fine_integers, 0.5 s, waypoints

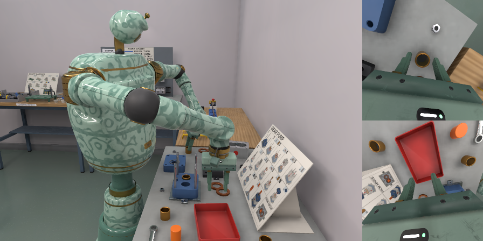R 482 -122 154, 0 0 -100, -95 -32 0, 42. L 166 442 41, -22 -13 -97, -53 85 0, 54. Base. Camera 657 -895 621, -36 89 -28, 93 37 0
48154,-12244,15379,-25486,18270,-6,4241,16606,44241,4082,8005,-27785,1008,5448,0,0,0

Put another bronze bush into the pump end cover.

48153,-12239,15375,-25487,18271,-4,4241,16694,44224,4114,8002,-27743,926,0,-2,0,0
